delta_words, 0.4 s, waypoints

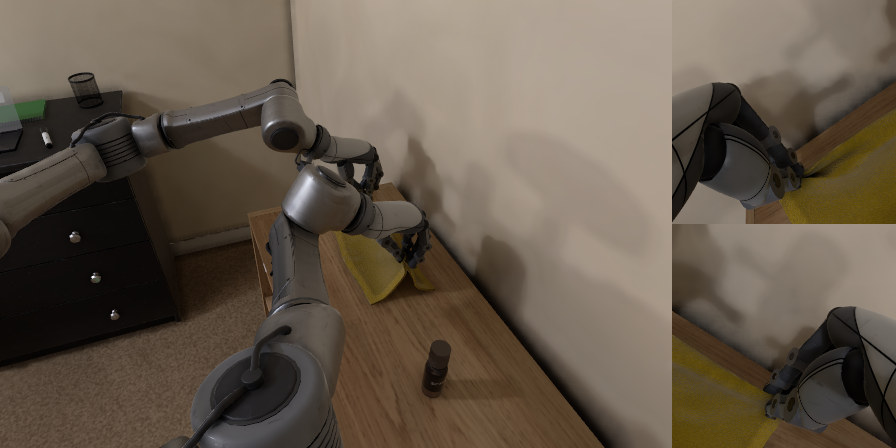R 116 538 570, 25 96 8, 92 -26 29, 0, tips 17 41 135, 26 55 136, 8 57 136, -11 51 132. L 57 540 756, 24 97 8, -92 25 -29, 0, tips 18 -44 134, 25 -51 135, 9 -59 138, -11 -52 132. Camera 627, -1 64 77, 100 1 0

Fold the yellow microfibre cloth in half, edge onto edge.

R right 28 up 45 near 5 tipaway 3 tipright 10t505540480i494478490m498487493r500500500 L right 27 up 45 near 5 tipaway 3 tipright 10t504465482i494520490m497516492r500500500
